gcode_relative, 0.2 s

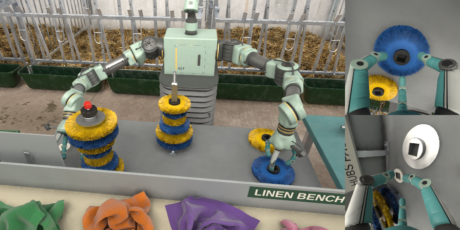R 661 -482 51, 72 1 -69, -64 40 -66, 57, tips 0 -28 147, 7 4 147, -63 36 147. L 621 377 69, 0 0 -100, 85 -53 0, 74, tips 0 45 146, 39 -22 147, -39 -23 147. Base. Camera 1411 49 807, -82 -9 -57, -11 99 0

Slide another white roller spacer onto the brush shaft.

T1 G91 G1 X17.7 Y0.3 Z-7.0 A0.8 B0.0 C0.0 S56.7
T2 G91 G1 X0.0 Y0.0 Z0.0 A0.0 B0.0 C0.0 S74.3
